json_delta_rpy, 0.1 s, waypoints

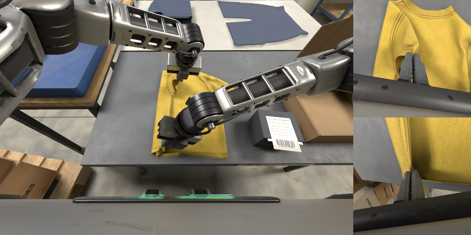R 276 35 42, 0 45 -89, 0 -89 -45, 2. L 545 -15 71, 35 11 -93, 0 -99 -12, 4. Base. Head 0 58. Camera 109 0 467, 53 0 -85, 0 -100 0

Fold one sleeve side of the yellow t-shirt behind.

{"right": {"position": {"x": 0.0, "y": -8.6, "z": -11.3}, "rotation": {"roll": 3.5, "pitch": 0.0, "yaw": 0.0}, "grip": 0.00}, "left": {"position": {"x": -0.1, "y": -20.1, "z": -28.1}, "rotation": {"roll": -2.3, "pitch": 1.8, "yaw": 0.1}, "grip": 0.06}, "head": {"pan": 0.0, "tilt": -0.1}}
